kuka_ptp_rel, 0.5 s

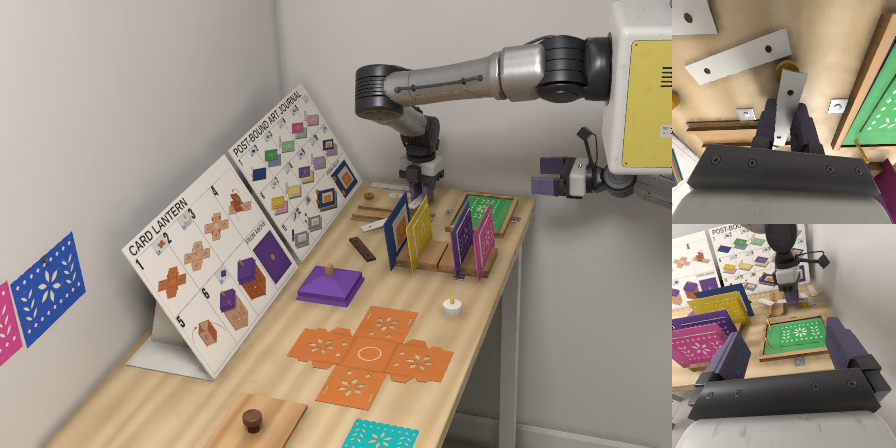R joints 16 2 -67 93 56 -15 139, 323 250 950, 21 97 -6, 98 -21 0, 94. L joints 49 74 -86 90 77 -54 -5, 401 527 855, 1 0 -100, -42 -91 0, 21. Torso joints 445. Base. Camera -1720 342 1937, 86 16 -47, 15 -99 -6

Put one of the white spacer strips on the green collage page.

R: PTP_REL {A1 -0.01, A2 0.04, A3 0.02, A4 0.05, A5 -0.01, A6 -0.03, A7 0.01}
L: PTP_REL {A1 0.47, A2 2.68, A3 0.12, A4 8.89, A5 -3.64, A6 -2.00, A7 -10.28}
L: GRIP(0.0)
